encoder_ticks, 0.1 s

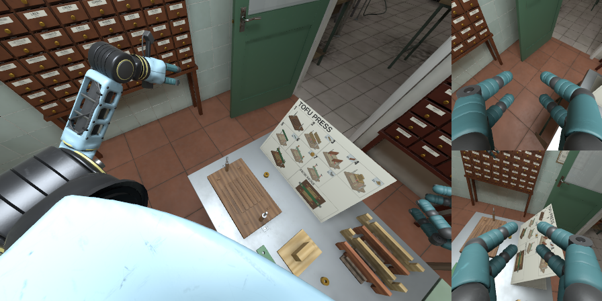R joints -9 19 43 133 97 -97 31, 375 -263 427, 50 79 -35, 86 -43 25, 25, tips 19 -19 131, 19 22 132, -19 22 132, -19 -22 132. L joints -10 44 32 127 44 -75 103, 490 449 400, 78 11 -61, 14 -99 0, 36, tips 19 26 131, 19 -27 131, -19 -27 131, -19 27 131. Torso joints 869. Base. Head 28 58. Camera 113 34 756, 47 25 -85, 47 -88 0
1949,2263,2534,3561,3147,945,2397,25,19,-19,131,19,22,132,-19,22,132,-19,-22,132,1933,2546,2407,3490,2544,1190,3221,36,19,26,131,19,-27,131,-19,-27,131,-19,27,131,869,0,0,2048,2370,2704

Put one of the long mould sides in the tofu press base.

1872,2288,2539,3479,3100,945,2307,19,19,-16,130,19,18,131,-19,18,131,-19,-18,131,1934,2546,2402,3488,2539,1191,3223,27,19,25,131,19,-26,131,-19,-26,131,-19,26,131,869,0,0,2048,2370,2704
